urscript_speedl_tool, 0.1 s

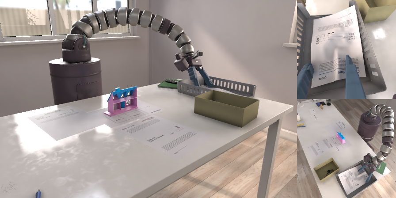R 285 357 1281, 22 84 -49, -78 -15 -61, 116. Camera 381, 0 31 95, 100 0 0

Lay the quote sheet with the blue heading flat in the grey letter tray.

speedl(in_tool([0.042, 0.009, -0.062, 0.00, 0.00, 0.00]), a=5)
rq_move(0)
